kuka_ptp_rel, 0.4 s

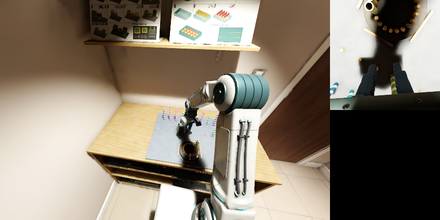R joints -8 29 7 110 -6 41 -20, 524 109 932, 0 -1 -100, -62 78 -1, 28. Torso joints 531. Base. Camera 6 167 1550, 73 15 -66, 20 -98 0

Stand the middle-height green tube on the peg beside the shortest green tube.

PTP_REL {A1 -3.10, A2 7.42, A3 1.88, A4 -12.57, A5 -1.55, A6 5.44, A7 -1.96}
